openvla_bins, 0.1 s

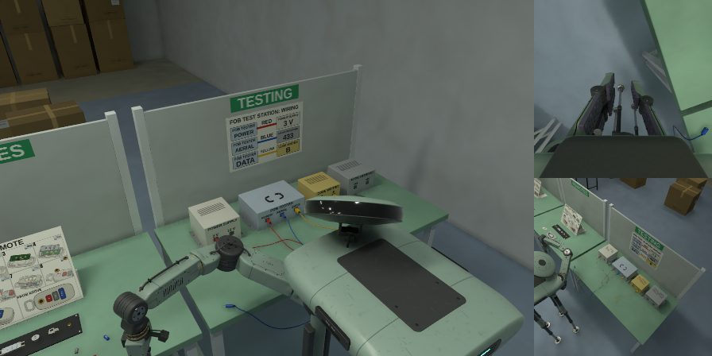R -365 567 1168, 3 87 50, -2 -50 87, 27. Base. Camera 1966, -2 -87 -50

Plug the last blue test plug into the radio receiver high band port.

128 128 128 128 128 128 57 130 122 128
